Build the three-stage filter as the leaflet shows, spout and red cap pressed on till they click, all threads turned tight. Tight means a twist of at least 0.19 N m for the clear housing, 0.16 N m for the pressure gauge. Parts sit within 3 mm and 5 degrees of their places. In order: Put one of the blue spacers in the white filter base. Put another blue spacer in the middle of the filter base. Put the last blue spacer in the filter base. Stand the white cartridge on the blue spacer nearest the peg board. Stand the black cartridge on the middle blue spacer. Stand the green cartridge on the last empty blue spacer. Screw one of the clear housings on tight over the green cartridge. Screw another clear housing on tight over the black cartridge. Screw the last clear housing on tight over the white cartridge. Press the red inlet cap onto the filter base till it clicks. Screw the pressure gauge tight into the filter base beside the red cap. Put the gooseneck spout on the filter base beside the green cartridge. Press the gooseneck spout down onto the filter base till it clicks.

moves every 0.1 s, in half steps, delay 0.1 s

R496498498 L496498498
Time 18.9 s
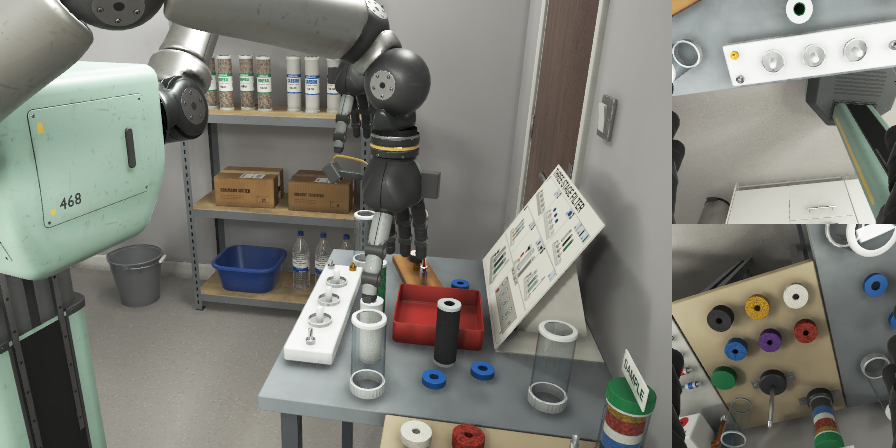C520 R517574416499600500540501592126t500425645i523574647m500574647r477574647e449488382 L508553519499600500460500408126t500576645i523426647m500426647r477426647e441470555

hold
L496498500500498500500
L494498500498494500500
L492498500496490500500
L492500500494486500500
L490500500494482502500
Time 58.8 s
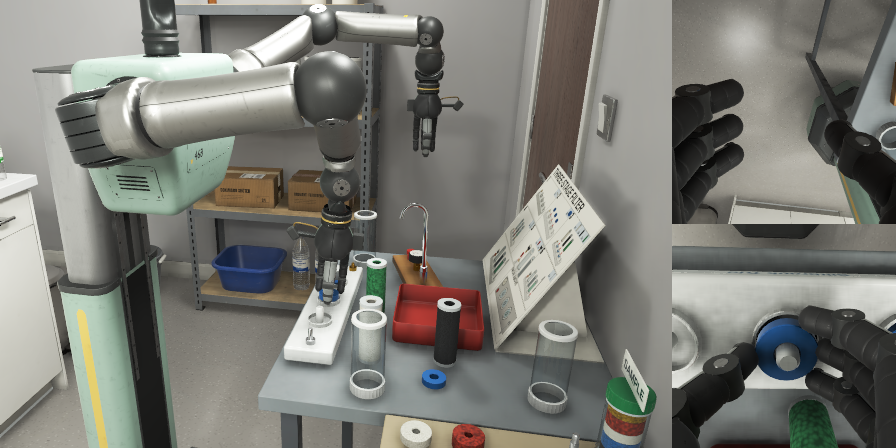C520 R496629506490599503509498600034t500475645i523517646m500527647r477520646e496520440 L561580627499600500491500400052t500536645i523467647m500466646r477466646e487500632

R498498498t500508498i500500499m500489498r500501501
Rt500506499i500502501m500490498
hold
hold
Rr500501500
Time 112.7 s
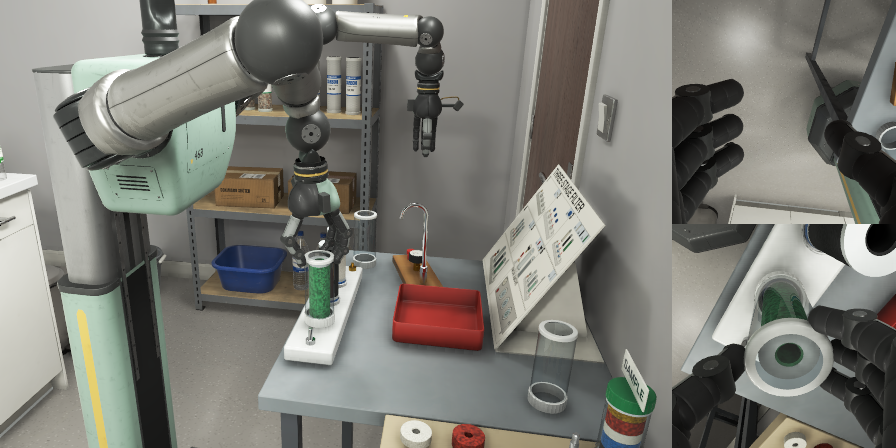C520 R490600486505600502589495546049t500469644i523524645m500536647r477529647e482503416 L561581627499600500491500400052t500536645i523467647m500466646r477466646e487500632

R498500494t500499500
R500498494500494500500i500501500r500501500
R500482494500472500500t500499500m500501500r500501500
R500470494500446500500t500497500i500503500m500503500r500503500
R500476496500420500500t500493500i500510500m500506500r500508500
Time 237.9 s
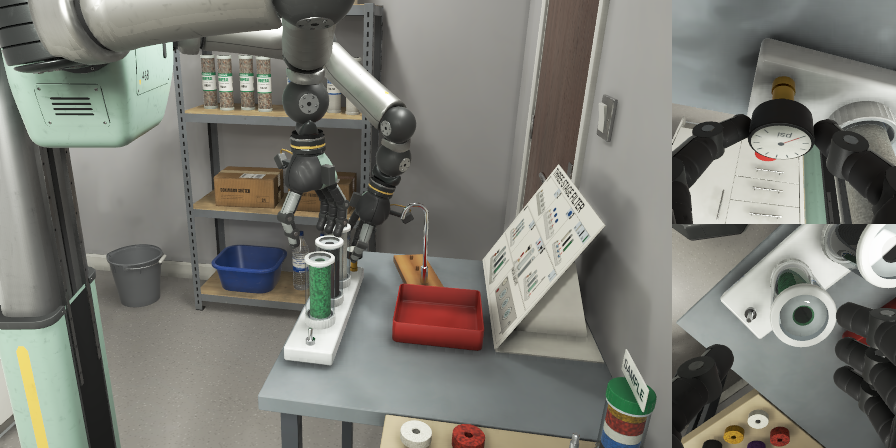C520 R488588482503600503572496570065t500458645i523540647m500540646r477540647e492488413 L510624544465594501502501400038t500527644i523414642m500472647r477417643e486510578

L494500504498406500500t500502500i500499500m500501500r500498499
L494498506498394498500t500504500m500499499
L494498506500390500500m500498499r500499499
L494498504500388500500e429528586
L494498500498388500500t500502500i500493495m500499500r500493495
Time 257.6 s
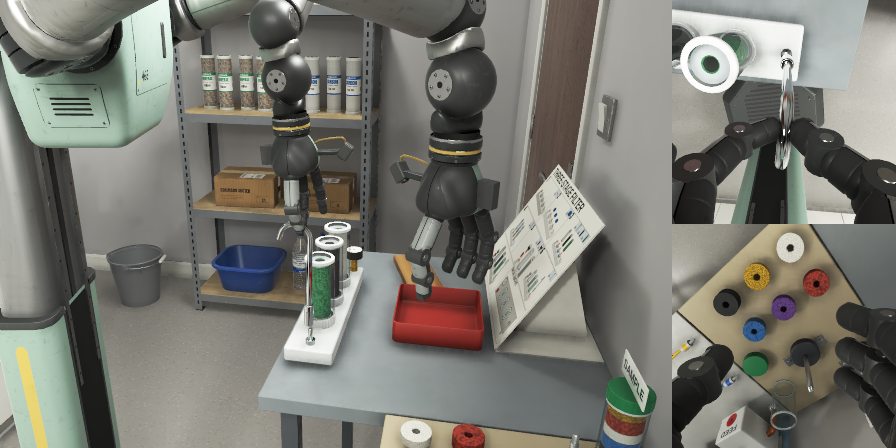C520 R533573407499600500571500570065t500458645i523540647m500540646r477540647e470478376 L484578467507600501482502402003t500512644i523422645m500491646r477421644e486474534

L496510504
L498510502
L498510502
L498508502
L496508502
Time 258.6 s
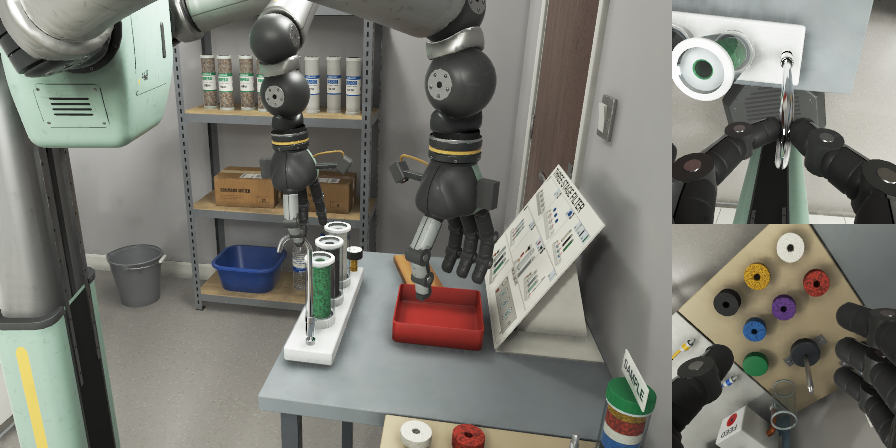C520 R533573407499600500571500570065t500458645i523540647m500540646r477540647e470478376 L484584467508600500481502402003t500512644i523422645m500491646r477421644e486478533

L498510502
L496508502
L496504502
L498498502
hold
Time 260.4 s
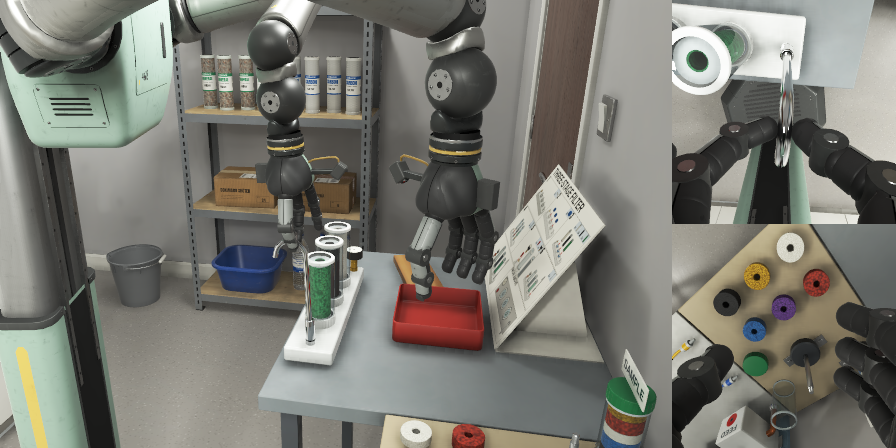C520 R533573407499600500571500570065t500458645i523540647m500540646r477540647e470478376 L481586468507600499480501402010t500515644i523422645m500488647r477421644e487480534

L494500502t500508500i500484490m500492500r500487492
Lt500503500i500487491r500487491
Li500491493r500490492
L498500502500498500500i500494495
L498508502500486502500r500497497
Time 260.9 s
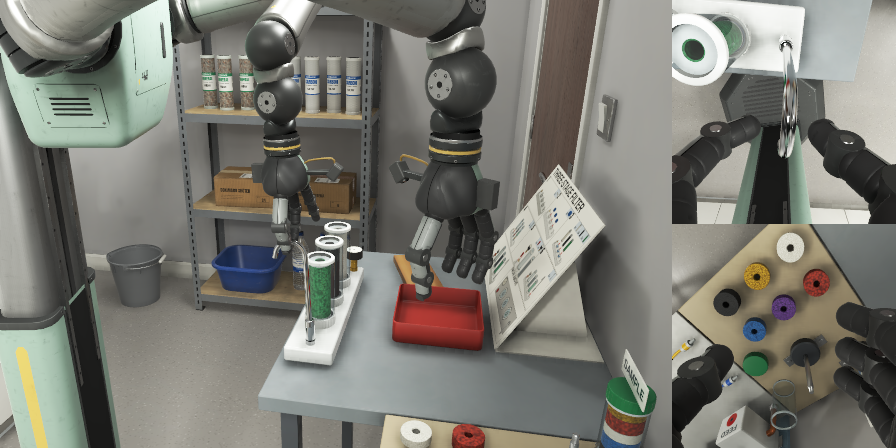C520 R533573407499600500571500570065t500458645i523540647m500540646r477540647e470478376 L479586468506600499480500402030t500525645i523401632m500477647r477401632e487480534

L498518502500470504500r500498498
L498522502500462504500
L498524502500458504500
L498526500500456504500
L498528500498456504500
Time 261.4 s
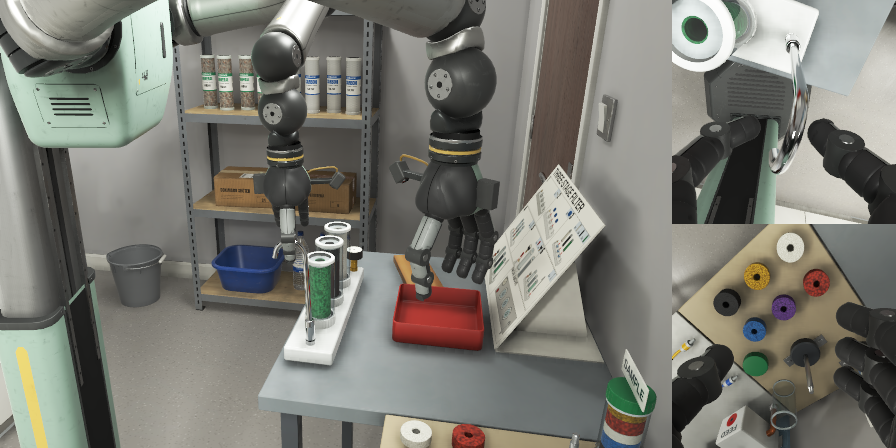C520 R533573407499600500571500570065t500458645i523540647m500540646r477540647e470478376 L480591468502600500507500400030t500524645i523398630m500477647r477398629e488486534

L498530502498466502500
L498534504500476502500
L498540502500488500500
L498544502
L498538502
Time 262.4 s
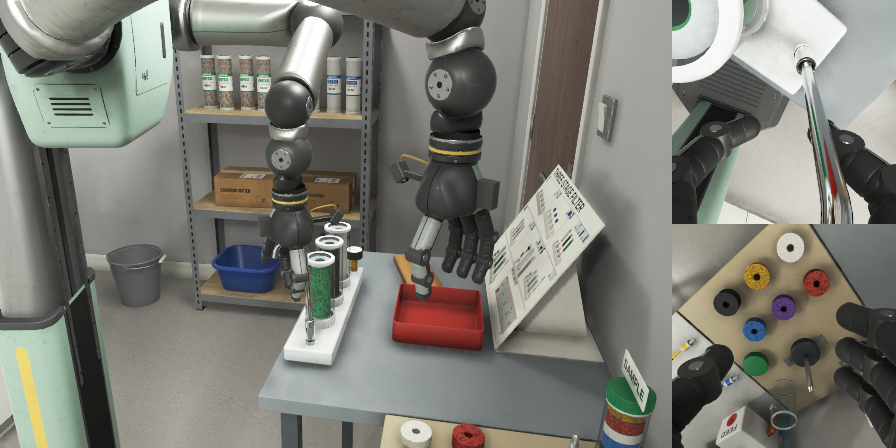C520 R533573407499600500571500570065t500458645i523540647m500540646r477540647e470478376 L480608468500600500534500406030t500524645i523398630m500477647r477398629e489500532

L498512502
L498514504
L500514504
hold
hold
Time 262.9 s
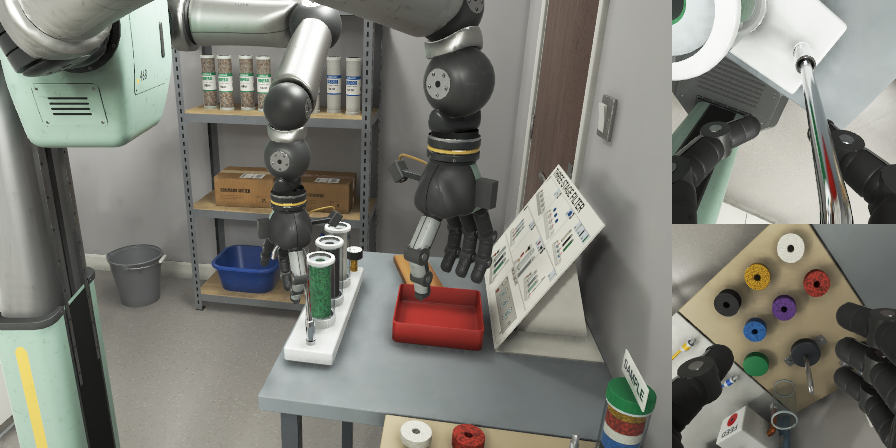C520 R533573407499600500571500570065t500458645i523540647m500540646r477540647e470478376 L479608468500600500534500406030t500524645i523398630m500477647r477398629e489500532

L498514506
hold
L498516504
L498520504
L498522506
L498524506
L498526506
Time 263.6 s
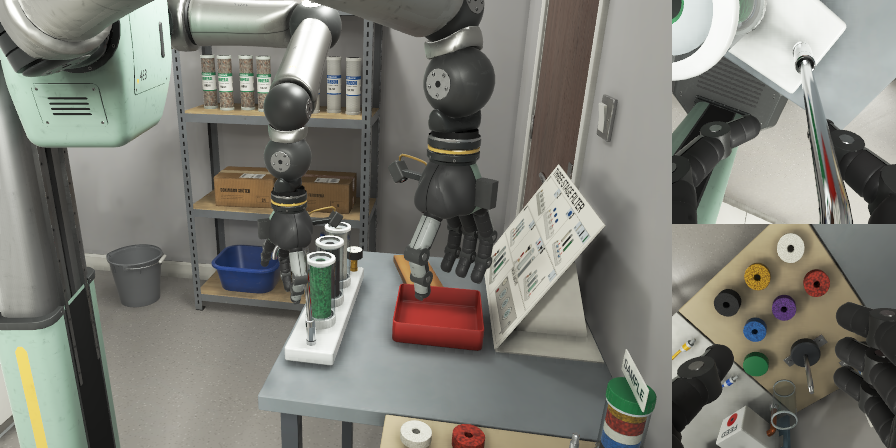C520 R533573407499600500571500570065t500458645i523540647m500540646r477540647e470478376 L479608468500600500534499406030t500524645i523398630m500477647r477398629e489500532

hold
hold
hold
hold
hold
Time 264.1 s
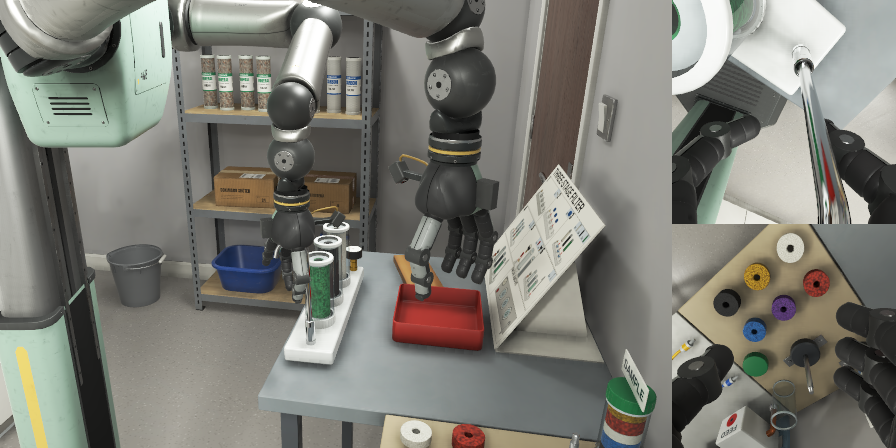C520 R533573407499600500571500570065t500458645i523540647m500540646r477540647e470478376 L480608468499600499534500406030t500524645i523398630m500477647r477398629e489500533

L492508504t500502500m500498500
L492484504t500503500m500497500
L494450502
L496420502
L494408502
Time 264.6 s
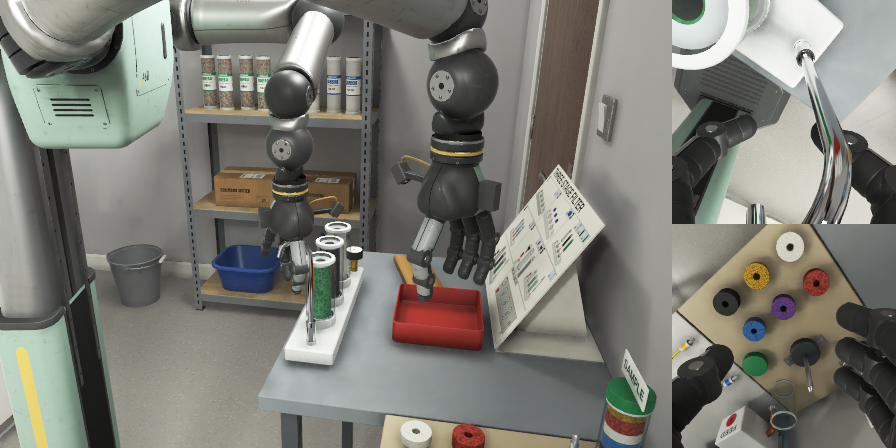C520 R534573406499600500571500570065t500458645i523540647m500540646r477540647e470478376 L480601468500600500534500406035t500527645i523398630m500475647r477398629e489497533

L494408504e494434508
L498410502e488416504
L498408500e484418507
L496412500e484434509
L498414502e476422509
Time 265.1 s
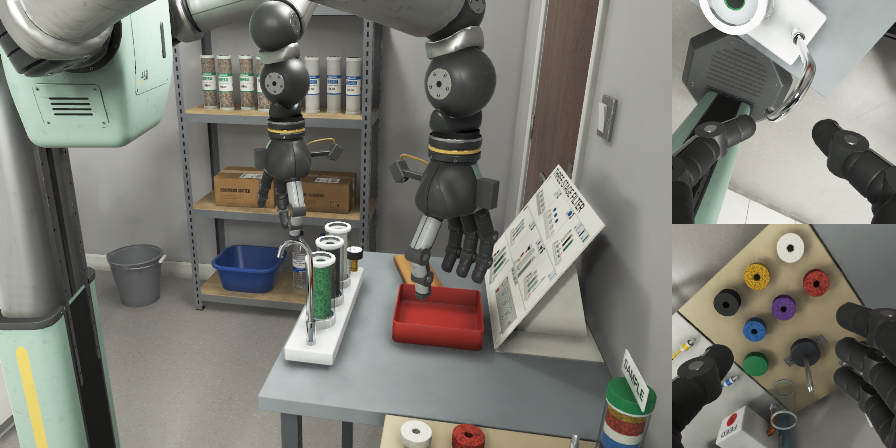C520 R533573407499600500571500570065t500458645i523540647m500540646r477540647e470478376 L479577468501600500534500406036t500527645i523398630m500474647r477398629e487478536

L498428502e478434507
L496448502e486462506
L496472502e494484504
L498490502
hold
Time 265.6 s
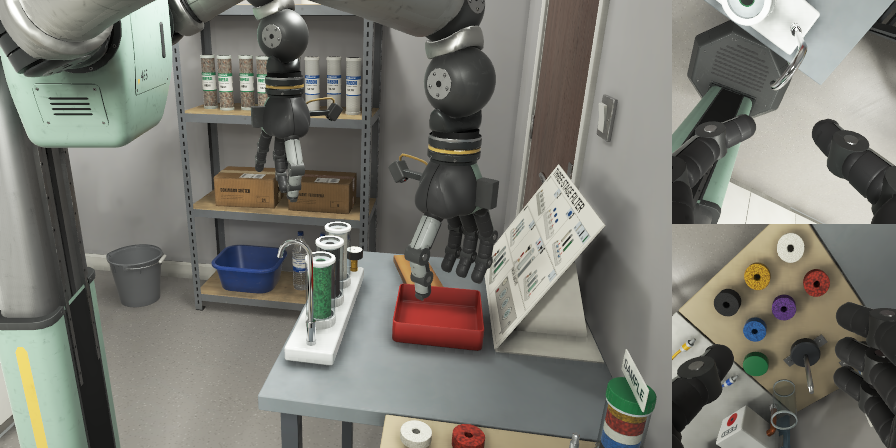C520 R533573407499600500571500570065t500458645i523540647m500540646r477540647e470478376 L479563468500600500534500406036t500527645i523398630m500474647r477398629e482464538

hold
hold
hold
L496500504
L496502504
hold
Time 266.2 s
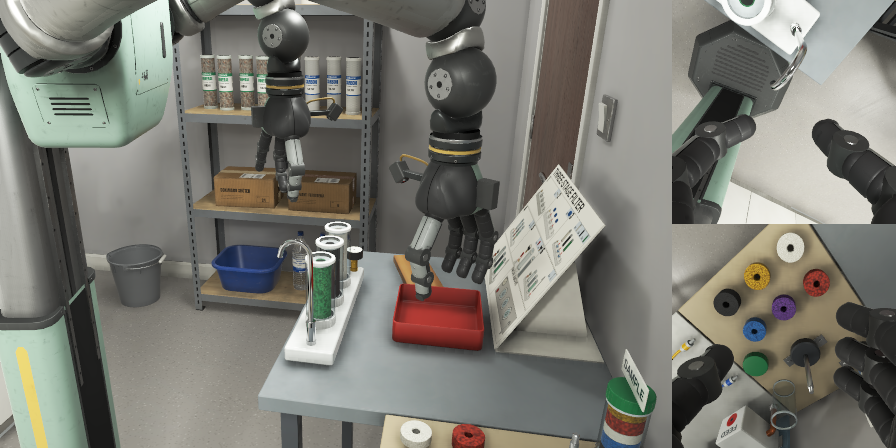C520 R533573407499600500571500570065t500458645i523540647m500540646r477540647e470478376 L479563468500600500534500406036t500527645i523398630m500474647r477398629e482464538

hold
L498498502
hold
hold
hold
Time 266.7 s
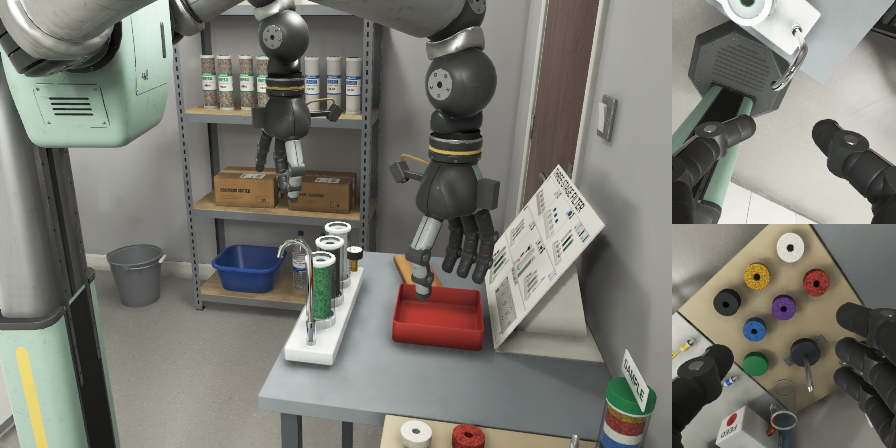C520 R533573407499600500571500570065t500458645i523540647m500540646r477540647e470478376 L479563468500600500534500406036t500527645i523398630m500474647r477398629e482464538

hold
hold
hold
hold
hold
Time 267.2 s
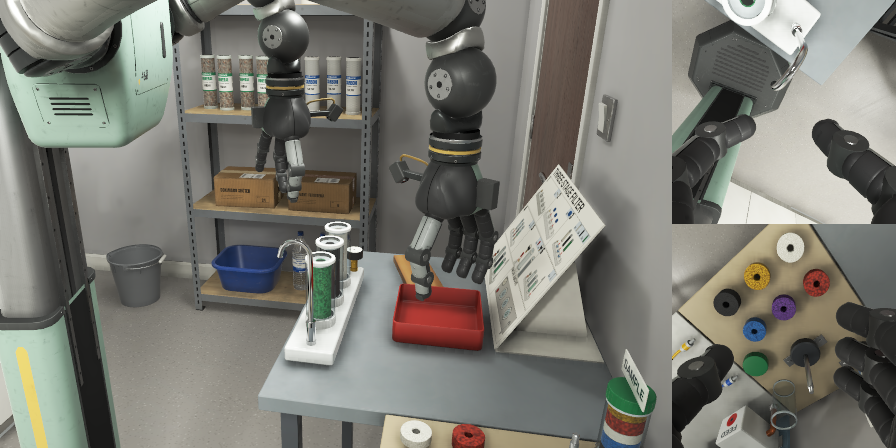C520 R533573407499600500571500570065t500458645i523540647m500540646r477540647e470478376 L479563468500600500534500406036t500527645i523398630m500474647r477398629e482464538

done
